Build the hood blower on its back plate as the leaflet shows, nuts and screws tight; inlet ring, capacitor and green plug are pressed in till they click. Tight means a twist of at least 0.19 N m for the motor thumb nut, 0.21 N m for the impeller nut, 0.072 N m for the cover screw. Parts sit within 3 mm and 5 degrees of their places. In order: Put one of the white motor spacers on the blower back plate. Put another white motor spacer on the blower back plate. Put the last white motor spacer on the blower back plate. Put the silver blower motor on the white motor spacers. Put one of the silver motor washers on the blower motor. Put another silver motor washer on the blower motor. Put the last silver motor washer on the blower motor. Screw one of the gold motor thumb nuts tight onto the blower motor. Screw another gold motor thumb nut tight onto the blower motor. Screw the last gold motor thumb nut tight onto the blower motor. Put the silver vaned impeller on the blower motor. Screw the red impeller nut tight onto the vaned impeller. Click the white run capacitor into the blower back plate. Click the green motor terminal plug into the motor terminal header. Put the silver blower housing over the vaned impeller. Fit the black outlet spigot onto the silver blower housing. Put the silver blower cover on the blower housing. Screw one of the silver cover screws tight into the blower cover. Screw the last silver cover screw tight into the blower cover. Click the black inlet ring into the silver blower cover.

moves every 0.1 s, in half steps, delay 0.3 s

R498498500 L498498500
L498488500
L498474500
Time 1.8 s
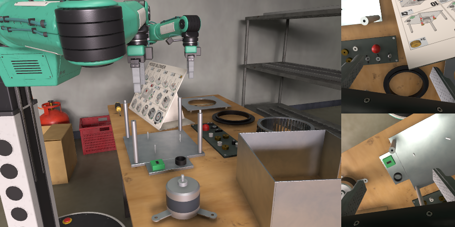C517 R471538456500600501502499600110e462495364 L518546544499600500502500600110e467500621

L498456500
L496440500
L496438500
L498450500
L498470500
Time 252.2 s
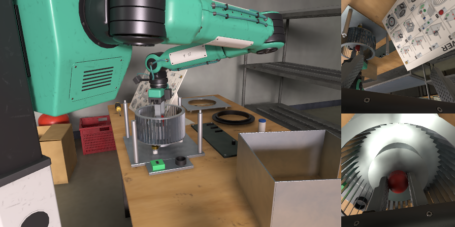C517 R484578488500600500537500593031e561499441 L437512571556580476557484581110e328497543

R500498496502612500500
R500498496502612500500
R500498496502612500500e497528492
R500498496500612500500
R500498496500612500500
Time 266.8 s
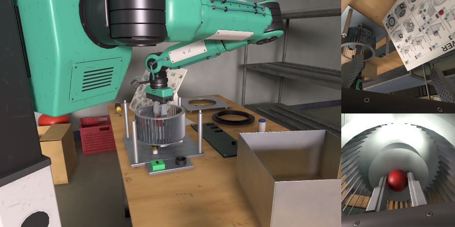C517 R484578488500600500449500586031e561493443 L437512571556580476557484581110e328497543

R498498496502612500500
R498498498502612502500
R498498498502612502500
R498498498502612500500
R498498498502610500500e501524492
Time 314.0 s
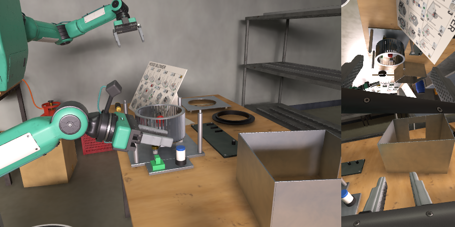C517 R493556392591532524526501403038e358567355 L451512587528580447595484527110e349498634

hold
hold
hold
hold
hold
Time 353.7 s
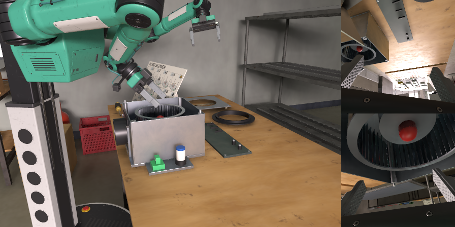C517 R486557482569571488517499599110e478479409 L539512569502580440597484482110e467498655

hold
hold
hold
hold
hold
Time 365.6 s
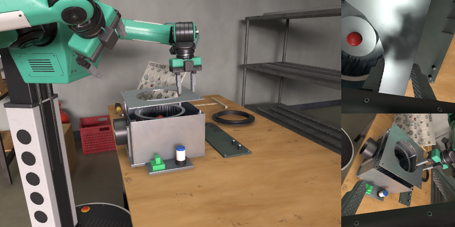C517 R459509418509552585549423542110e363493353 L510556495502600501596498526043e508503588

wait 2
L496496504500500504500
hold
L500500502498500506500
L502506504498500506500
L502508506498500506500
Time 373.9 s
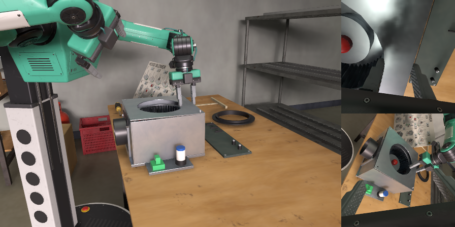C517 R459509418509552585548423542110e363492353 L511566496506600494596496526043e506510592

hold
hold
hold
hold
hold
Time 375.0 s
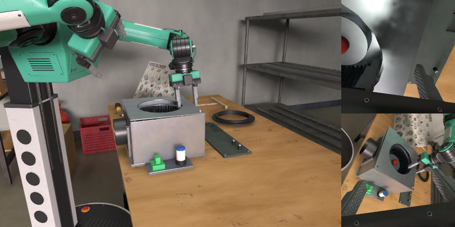C517 R459508418509552585549423542098e363492353 L511567496508600495596493526056e506510591

R524544586469508508500
R520548590467508508500
R514548591467508508500
R510548591467508508500e618446504
R506548591468508506500e627432515
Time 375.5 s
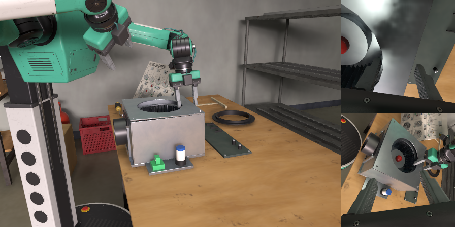C517 R463513433509567574554434553070e375485351 L511567496508600495596493526056e506510591

R500546592468508506500
R496546592470508506500
R490546591470508506500
R486544591470506506500e666426594
R480542591470506506500e662428616
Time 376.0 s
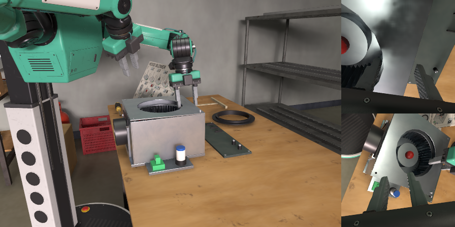C517 R466526456508586550561456565030e406470354 L511567496508600495596493526056e506510591

R478540591470508506500e655438635
R474538590472508506500e642456652
R470538588472508506500e625468661
R468536580475506506500e597480655
R471530568478504504500e573492637
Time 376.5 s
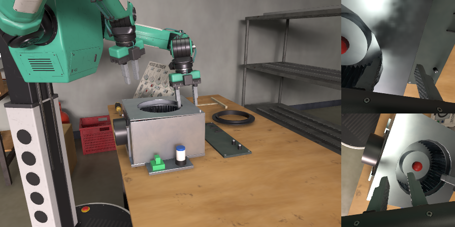C517 R462538480505597524568479571030e449452380 L511567496508600495596493526056e506510591

R476522552484504503500e549500604
R482514535490504501500
R491506517496502502500
hold
R498500498
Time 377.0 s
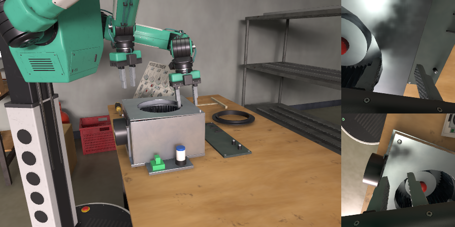C517 R455547499501600502572498569030e473446419 L511567496508600495596493526056e506510591

hold
R498500500
R502510502
R508524505
R512536507
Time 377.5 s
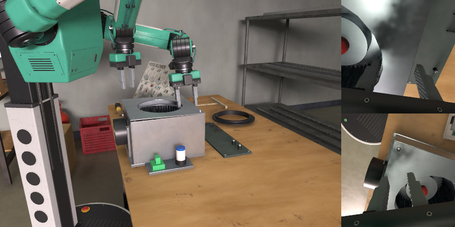C517 R454548501500600500573500569030e474447423 L511567496508600495596493526056e506510591

R513540509
R511542509
R509536509
R504526504
R500516502
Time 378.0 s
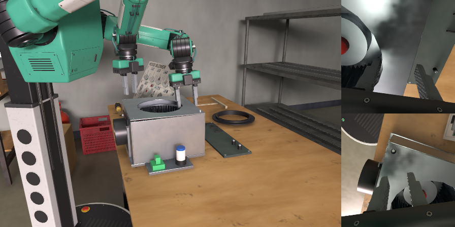C517 R456555503500600500572500569030e477452425 L511567496508600495596493526056e506510591

R496512500e501504510
R496508500e501502508
R494506502
R494508502
R494510502
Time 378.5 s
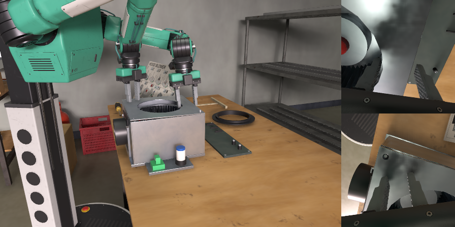C517 R458562504500600500573500569030e480457429 L511567496508600495596493526056e506511591

R494508502
hold
hold
hold
R496502500500500500490 L496484500
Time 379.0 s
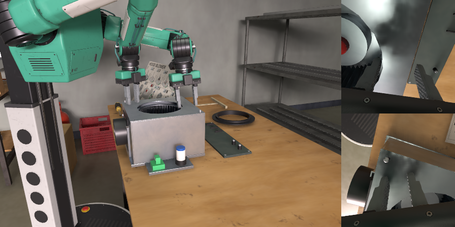C517 R457564504500600500573500569030e481458430 L511567496508600495596493526056e506510591

R498498500 L498466502498500500500
R498486500 L505448516494504500500
R504470500 L511440537490508497500
R530468494 L520436558486514495500
R563476488 L525438572482520495500
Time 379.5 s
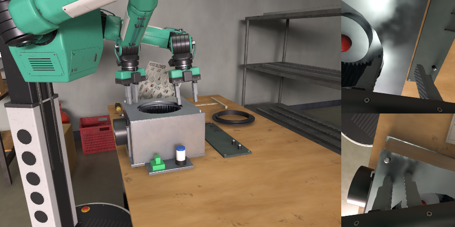C517 R457564504500600500573500569020e481458430 L511563496508599494596493526056e506509591

R589488482 L529440578480522495500e462476612
R604496477e491508461 L530440580478520494500e452476613
R608500476e494512470 L530438580478520494500
R608500478 L526438580478520494500
R606500477 L527438578478520494500
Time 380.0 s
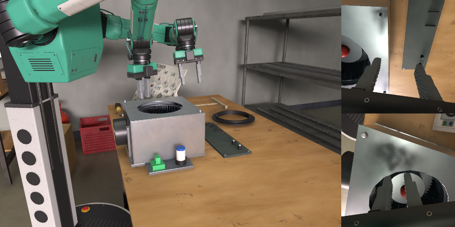C517 R472558502500600500572500569020e478456423 L518547513511597478599492512056e501503614

R608498478 L527438578480522495500
R608500476 L527438578480522495500
R608500476e508522505 L527440576480520495500
R608500476 L525442572480518495500
R608498478 L521446566482518495500
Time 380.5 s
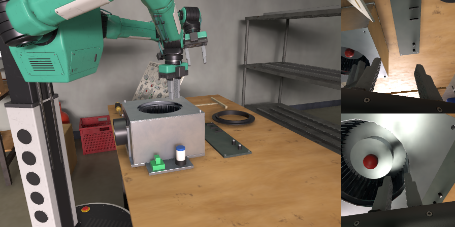C517 R501559496500600500572500569020e477460416 L525531535509590457599488495056e485498639

R608500478 L516456553486514495500
R608500478 L511468537490510497500
R608502476 L505484518
R604508477 L500494504498502500500
R590536480
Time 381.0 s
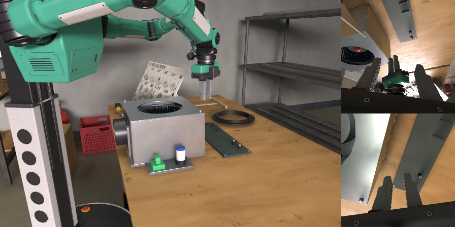C517 R531559491500600500573500569020e480468419 L532517552505582443597481482056e472496652

R571564485e520568556
R539590491e515570549 Le504500496
R514604497
R498604500
R496592500
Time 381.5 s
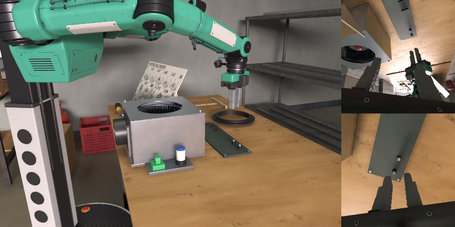C517 R555569486499600500573500569020e485481429 L532516554504581441596481481056e470496653

R496570500
R496548500
R498524500
hold
hold
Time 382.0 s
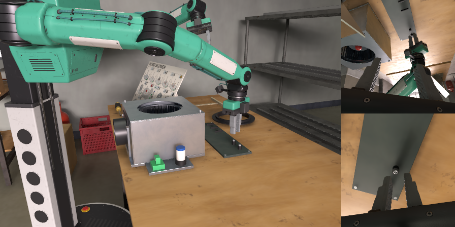C517 R555592486500600500573500569020e485497436 L532516554504581441596481481056e470496653

hold
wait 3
R496496498 L496498494
hold
hold
hold
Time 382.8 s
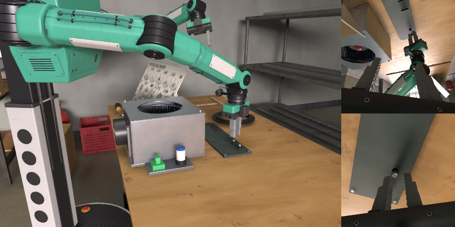C517 R555594486500600500573500569020e485499437 L532516554504581441596481481056e470496653

R494506498
R490514495500498500500
R490516495
R494514496
R496512498
R496510498
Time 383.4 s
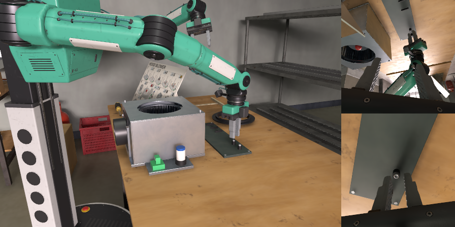C517 R554596486500600500572500569020e485500436 L532516553504581441596481481056e471496653

hold
R498502498
hold
R496498500
hold
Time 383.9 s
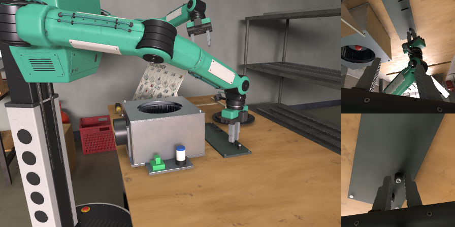C517 R554599485500600500572500569020e485502436 L532516553504581441596481481056e471496653

hold
R498496498
hold
hold
hold
R496498500500500500480
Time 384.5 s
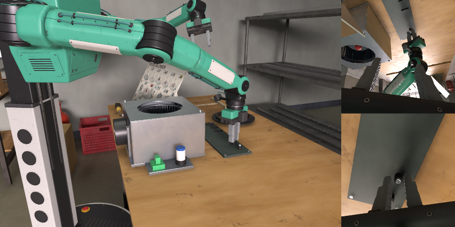C517 R554599485500600500572500569020e485502436 L532516553504581441596481481056e471496653

hold
hold
R498498498
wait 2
R496488498
R496478498
R498470498
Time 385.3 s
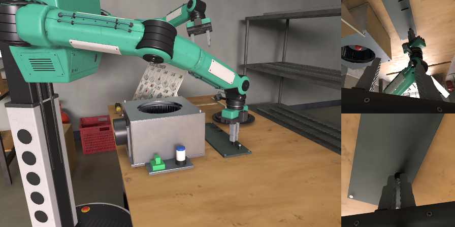C517 R554599485500600500572500569007e485502437 L532516553504581441596481481056e471496653

R498464500
R498448500
R496432500
R498410498
R496398500500500502500e501438492 Le504504496
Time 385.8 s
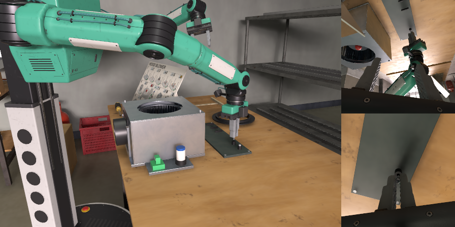C517 R554594485500600500572500569007e485499435 L532516553504581441596481481056e471496653

R496392498 Le504496496
R492394497
R475400490500494500500
R451414483500488500500
R426444473500482500500
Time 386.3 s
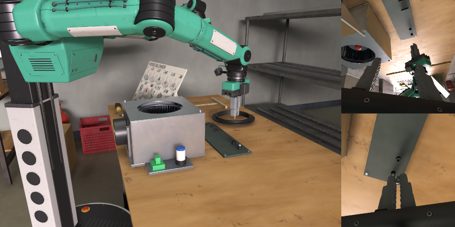C517 R554571485500600500572500569007e485483430 L532516553504581441596481481056e471495653

R408476467500478502500
R398496465500476502500
R396502465502476502500
R394504464500474502500e462480435
R394502462500474502500e460480439
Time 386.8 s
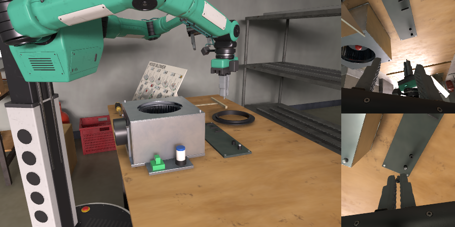C517 R540553481501600499563500578007e479468415 L532516553504581441596481481056e470495653

R394502462500474502500e460486441
R396504463500476502500e458490441
R396504465500474502500e458492445
R396504465500474500500e456494447
R394504464500474502500e454496445
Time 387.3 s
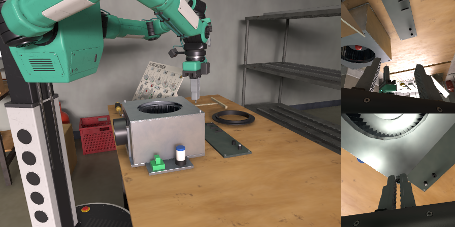C517 R513553471500600500544500590007e468462397 L532516553504581441596481481056e470495653

R394502464500476502500e454498449
R396502465500476502500e451500450
R398504465500476500500e449502452
R406502467500476500500e453504461
R418504472500480502500e458504465
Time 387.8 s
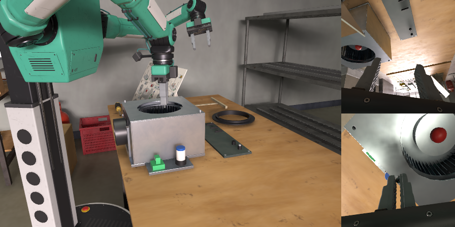C517 R487554462500600500522500598007e456460383 L532516553504581441596481481056e470495653

R445512480500486502500
R471518490
R488512497
R494504500500498500500
hold
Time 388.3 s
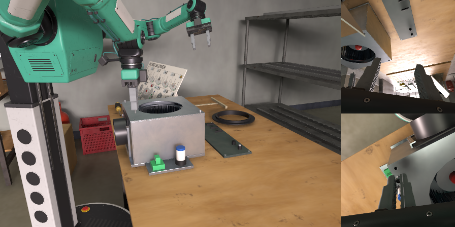C517 R465556454500600500503500600007e444461372 L532516553504581441596481481056e471496653

L496498500
R498500498
R500504498
R500510498
R500514498
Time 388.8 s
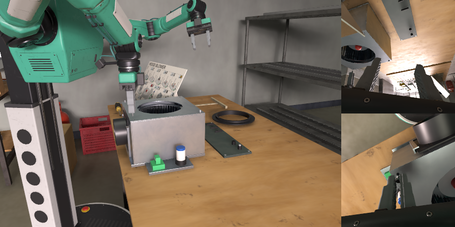C517 R463557454500600500502500600007e444462372 L532516553504581441596481481056e471495653

R500512498
R500510500
R498508500
R498508500
R498508498
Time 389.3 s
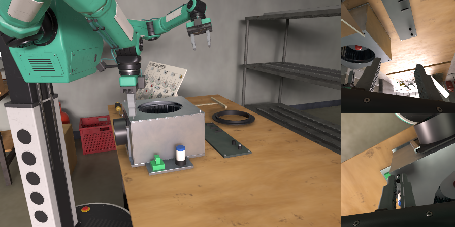C517 R464560454500600500502500600007e445464372 L532516553504581441596481481056e471496653

hold
hold
hold
R498504498
R498508498e504518500
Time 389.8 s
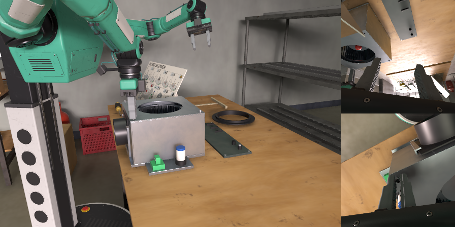C517 R464562454500600500502500600008e446465372 L532516553504581441596481481056e471496653

R498506498e502518498
R498506498
hold
hold
R498504498
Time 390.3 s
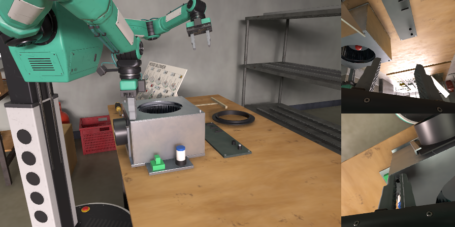C517 R464563454500600500502500600007e446467372 L532516553505581441596481481056e471495653

R498502498500508500500
R498502498500546500500
R498502498500588500500
R498502498500610498500e498512496
R498502498498614498500
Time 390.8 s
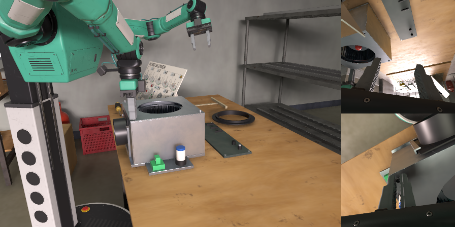C517 R464563454500600500507500600007e446467372 L532516553504581441596481481056e471495653

R498502498498614500500
R498502498500616500500e498518496
R498502498500614498500
R498502498500614498500e498512498
R498502498500614498500
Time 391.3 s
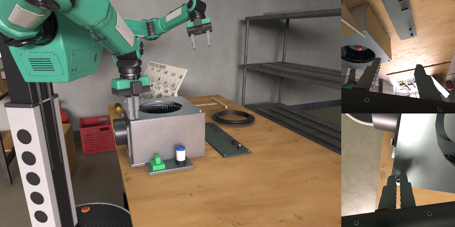C517 R464563454499600500587501549007e445471370 L532516553504581441596481481056e471495653

R498502498500616498500
R498502498500616498500e498516498
R498500498500614500500
R498500498500614500500
R496500498498614498500e498518496
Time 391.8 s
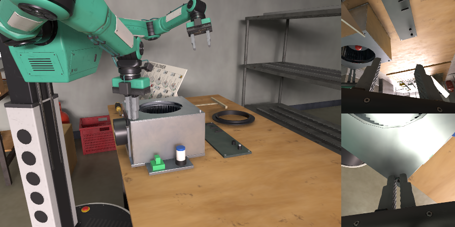C517 R464563454500600500586500449007e444475369 L532516553504581441596481481056e471495653

R496500498498612498500
R496500498500614500500e498514500
R496500498500614500500
R496500498500612500500e498514500
R496500498500614500500
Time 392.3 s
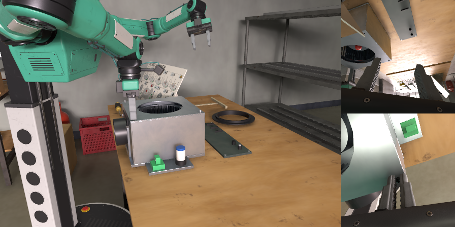C517 R464563454500600500500500400007e443479368 L532516553504581441596481481056e471495653

R496500498500614500500e498514500
R496500498498612498500
R496500498498606500500e500510498
R496500498500568500500
R496500498500526500500
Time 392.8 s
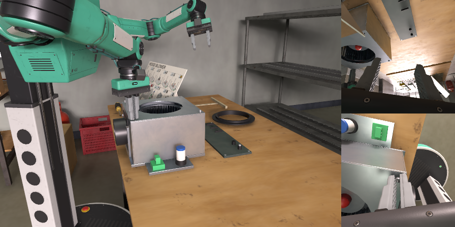C517 R464563454500600500414500449007e442483367 L532516553504581441596481481056e471495653

hold
hold
R496500498500498500512
hold
hold
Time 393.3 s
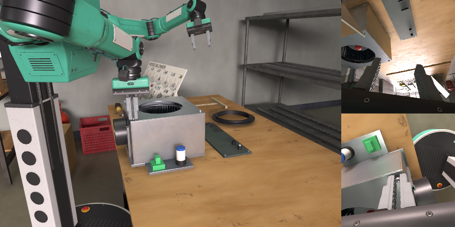C517 R464563454500600500401500488007e441484366 L532516553504581441596481481056e470495653

hold
R500500500500492500500
R500498500500456500500
R498498500500414500500e506488506
R498498500500392500500
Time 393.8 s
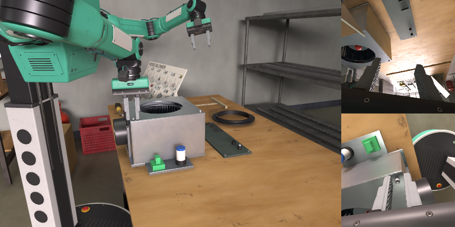C517 R464563453500600500401500487019e441484366 L532516553504581441596481481056e471495653

R498498500500388500500
R498498500500390502500e506488504
R498500500500388502500e508480505
R498500500500388500500
R498498500500388500500e506486506
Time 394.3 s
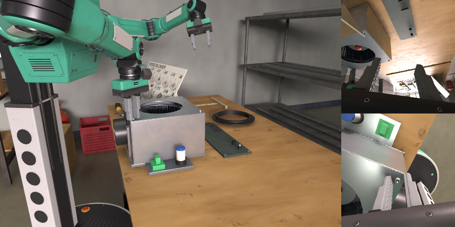C517 R464563454500600500442500418019e442482367 L532516553504581441596481481056e471496653

R496498500500390500500
R498498500502390500500e502486504
R498500500502390502500
R498500500500388502500e508482507
R498498500500388500500
